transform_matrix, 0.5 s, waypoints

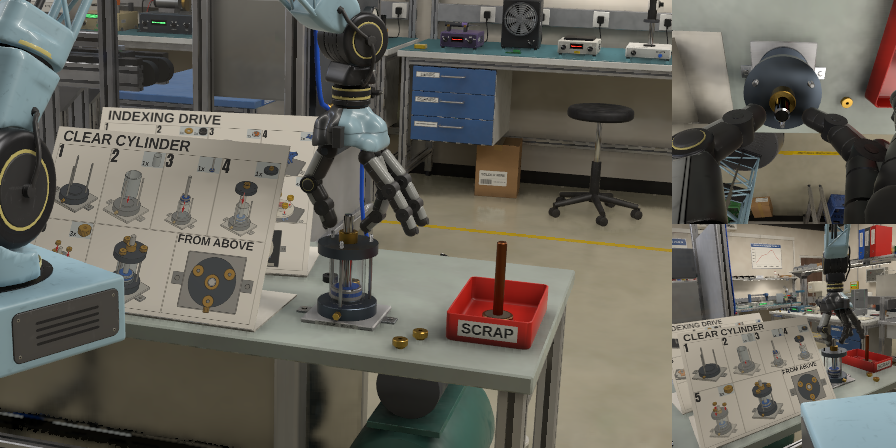R 693 -5 167, 0 0 -100, 39 -92 0, 37, tips 0 -31 176, 30 109 168, 0 30 178, -30 110 168. Camera -582 -1121 602, 72 65 -26, 67 -74 2
matrix: 0.922 0.387 0.005 0.693 0.387 -0.922 0.000 -0.005 0.005 0.002 -1.000 0.167; gripper: 0.037; thumb: 0.000 -0.031 0.176; index: 0.030 0.109 0.168; middle: 0.000 0.030 0.178; ring: -0.030 0.110 0.168

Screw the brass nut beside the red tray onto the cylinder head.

matrix: 0.991 0.131 0.001 0.650 0.131 -0.991 0.000 -0.081 0.001 0.000 -1.000 0.169; thumb: 0.000 -0.032 0.175; index: 0.030 0.125 0.157; middle: 0.000 0.029 0.178; ring: -0.030 0.124 0.157
